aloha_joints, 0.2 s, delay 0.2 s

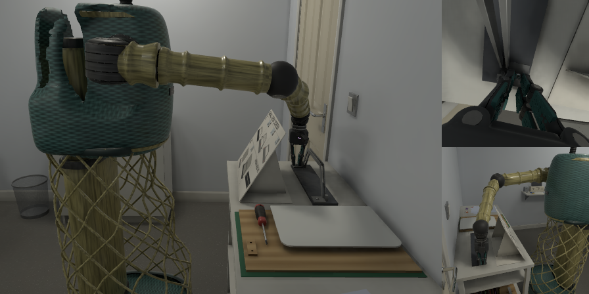R joints 86 -8 67 70 93 67 168, 702 310 30, 0 0 -100, -100 -1 0, 15. Torso joints 773. Base. Camera 514 -1235 568, -10 95 -30, 99 11 1
[1.493, -0.138, 1.166, 1.230, 1.628, 1.176, 2.933, 0.13, 0.773, 0.000, 0.000, 0.000]

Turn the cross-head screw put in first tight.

[1.494, -0.121, 1.168, 1.276, 1.609, 1.173, 2.147, 0.13, 0.773, 0.000, 0.000, 0.000]
